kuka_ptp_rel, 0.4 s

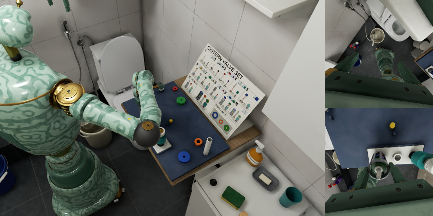R joints 100 93 -105 134 -128 101 31, 292 -387 132, 0 0 -100, -35 -94 0, 56. L joints 135 38 -113 84 162 -122 83, 478 246 392, 0 0 -100, 0 -100 0, 110. Torso joints 419. Base. Camera -319 -826 1115, 53 30 -79, 50 -87 1

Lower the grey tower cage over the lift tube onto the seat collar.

R: PTP_REL {A1 0.04, A2 -0.05, A3 0.11, A4 -0.06, A5 0.03, A6 0.10, A7 -0.55}
R: GRIP(69.8)
